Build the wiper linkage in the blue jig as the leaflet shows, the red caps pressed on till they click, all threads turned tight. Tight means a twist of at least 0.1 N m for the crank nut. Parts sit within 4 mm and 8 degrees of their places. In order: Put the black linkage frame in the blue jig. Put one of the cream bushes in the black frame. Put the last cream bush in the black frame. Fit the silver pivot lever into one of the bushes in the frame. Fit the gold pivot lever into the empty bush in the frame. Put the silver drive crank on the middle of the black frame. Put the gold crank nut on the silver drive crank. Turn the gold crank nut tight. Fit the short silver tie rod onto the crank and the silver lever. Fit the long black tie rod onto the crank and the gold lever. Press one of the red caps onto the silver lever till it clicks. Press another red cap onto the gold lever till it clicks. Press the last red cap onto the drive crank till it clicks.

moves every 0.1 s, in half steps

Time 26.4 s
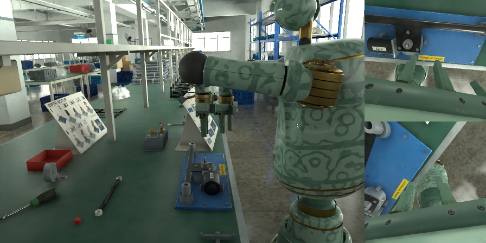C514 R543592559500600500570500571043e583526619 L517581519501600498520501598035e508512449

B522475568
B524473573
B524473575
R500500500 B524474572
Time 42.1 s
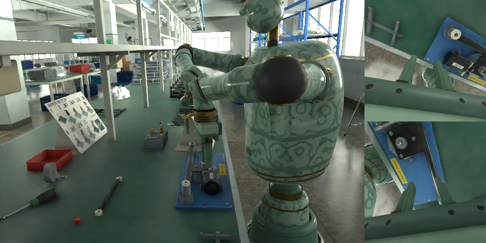C514 R509583531500600499402500519041e503505598 L513581451501600499488501599035e545514384

B490478434
B489478430
B489479433
B490481440
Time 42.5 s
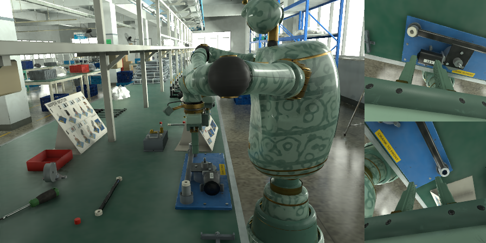C514 R519582558499600499408500538041e526505624 L507581479501600498508502600035e525514407

B493484452
B495489466
B498494482
B501497489
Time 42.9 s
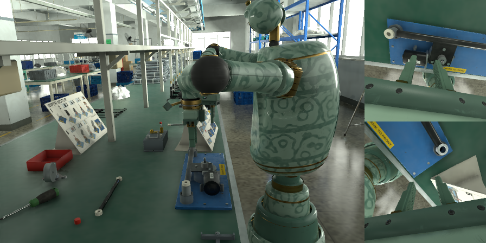C514 R525582569499600499411500546041e541505637 L506581491501600498517502599035e516514421

B504495482
B507490466
B510485450
B512482439
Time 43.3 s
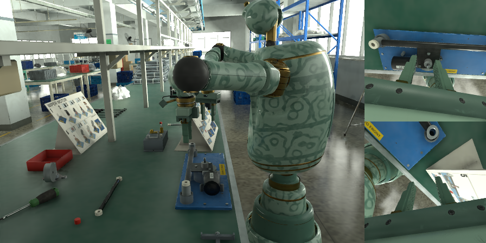C514 R527582583499600500417500556041e549505646 L500581508501600498528501596035e505514433

B513480432
B513479430
B513480433
B511483441
